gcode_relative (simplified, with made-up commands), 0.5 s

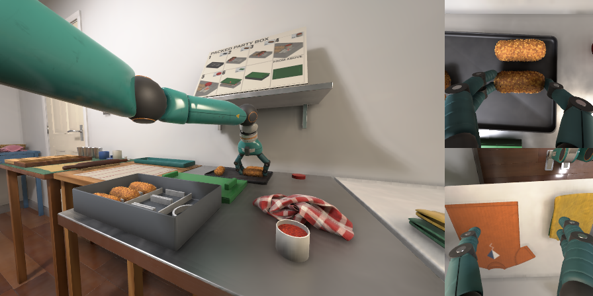R 379 -493 236, 0 0 -100, 0 100 0, 126, tips 0 -75 146, 12 74 147, -12 74 147. L 766 163 26, 46 0 -89, -4 -100 -3, 76, tips 0 49 146, 12 -43 146, -12 -45 147. Base. Head 24 4. Camera 177 37 160, 91 40 -7, 40 -92 0

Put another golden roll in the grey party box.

T2 G91 G1 X-69.3 Y24.4 Z44.7 A0.1 B0.4 C0.0 S59.1
T2 M100 (thumb) 0.0 -1.0 -0.1
T2 M100 (index) 0.0 1.4 -0.4
T2 M100 (middle) 0.0 1.6 0.0
